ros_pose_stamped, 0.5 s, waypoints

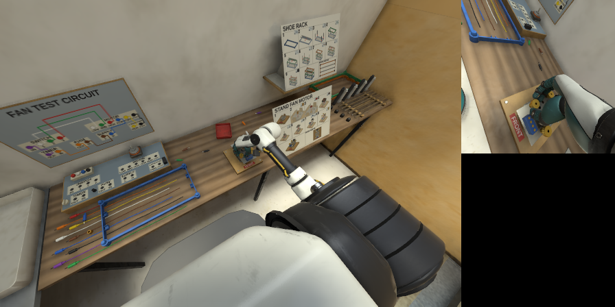R 422 -308 898, -1 0 -100, 80 59 -1, 22, tips 15 29 124, 24 66 125, 7 66 125, -9 42 59, -22 40 53. Base. Head -29 55. Camera 53 -38 1553, 50 -28 -82, -49 -87 0
pose: {position: {x: 0.4220, y: -0.3078, z: 0.8984}, orientation: {x: -0.451, y: -0.893, z: 0.003, w: 0.005}}
gripper: {position: 0.0220}
thumb: {thumb_x: 0.0153, thumb_y: 0.0288, thumb_z: 0.1242}
index: {index_x: 0.0238, index_y: 0.0659, index_z: 0.1254}
middle: {middle_x: 0.0066, middle_y: 0.0657, middle_z: 0.1249}
ring: {ring_x: -0.0093, ring_y: 0.0417, ring_z: 0.0590}
little: {little_x: -0.0217, little_y: 0.0404, little_z: 0.0526}
base: {forward: 0.0000, left: 0.0000, turn_left: 0.000}
head: {pan: -0.507, tilt: 0.958}

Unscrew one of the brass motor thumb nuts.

pose: {position: {x: 0.4221, y: -0.3064, z: 0.8956}, orientation: {x: -0.742, y: -0.670, z: -0.001, w: -0.001}}
gripper: {position: 0.0227}
thumb: {thumb_x: 0.0153, thumb_y: 0.0278, thumb_z: 0.1242}
index: {index_x: 0.0238, index_y: 0.0656, index_z: 0.1254}
middle: {middle_x: 0.0066, middle_y: 0.0663, middle_z: 0.1251}
ring: {ring_x: -0.0102, ring_y: 0.0411, ring_z: 0.0651}
little: {little_x: -0.0209, little_y: 0.0396, little_z: 0.0577}
base: {forward: -0.0002, left: 0.0001, turn_left: -0.001}
head: {pan: -0.511, tilt: 0.957}
